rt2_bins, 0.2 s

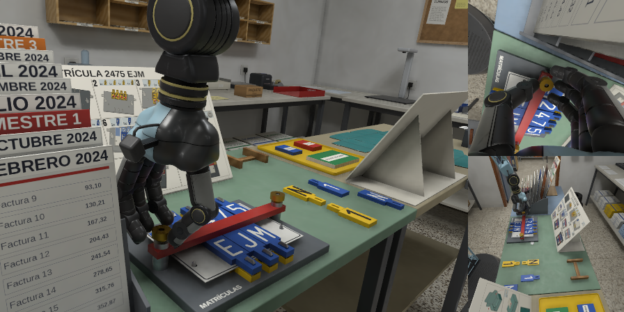R 543 348 84, 10 7 -99, 82 56 12, 28, tips 0 -24 175, 30 16 176, 0 27 179, -30 14 175. Base. Camera 97 511 335, 82 -49 -29, -49 -87 9

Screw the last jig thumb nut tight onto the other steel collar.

0 128 128 128 128 128 128 195 128 125 129 128 132 129 128 126 128 128 133 130 128 128 128
